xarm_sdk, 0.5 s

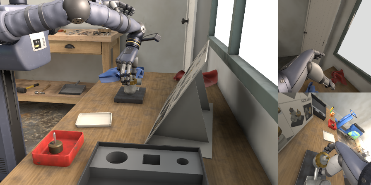R 553 -82 91, 0 0 -100, -28 -96 0, 53, tips 14 13 124, 23 81 125, 6 80 125, -10 43 56, -22 42 51. L 488 242 346, 86 -15 -50, -29 -93 -23, 96, tips 15 12 123, 21 -106 124, 4 -106 125, -13 -107 122, -28 -104 102. Base. Camera 719 -1099 396, -12 94 -33, 99 13 1
right.set_servo_cartesian([553.0, -81.9, 90.6, 179.8, -0.1, -16.1])
right.set_gripper_position(471)
right.move_thumb(14.0, 12.6, 124.5)
right.move_index(23.3, 81.0, 125.5)
right.move_middle(6.1, 80.5, 125.2)
right.move_ring(-10.3, 42.9, 55.9)
right.move_little(-22.1, 42.2, 50.7)
left.set_servo_cartesian([488.4, 242.1, 346.4, -155.3, -57.0, -38.7])
left.set_gripper_position(850)
left.move_thumb(15.0, 12.0, 123.1)
left.move_index(21.1, -105.6, 124.2)
left.move_middle(4.0, -106.2, 125.3)
left.move_ring(-12.6, -106.9, 121.5)
left.move_little(-28.1, -104.4, 102.2)
base.move(0.0, 0.0, 0.0)

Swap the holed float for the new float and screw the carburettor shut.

right.set_servo_cartesian([551.8, -80.9, 88.6, 179.9, 0.0, 14.5])
right.set_gripper_position(568)
right.move_thumb(14.2, 6.8, 124.4)
right.move_index(23.4, 86.7, 125.5)
right.move_middle(6.0, 86.5, 125.4)
right.move_ring(-10.3, 42.5, 56.9)
right.move_little(-21.9, 41.7, 51.6)
left.set_servo_cartesian([488.9, 241.7, 346.2, -155.4, -57.0, -38.6])
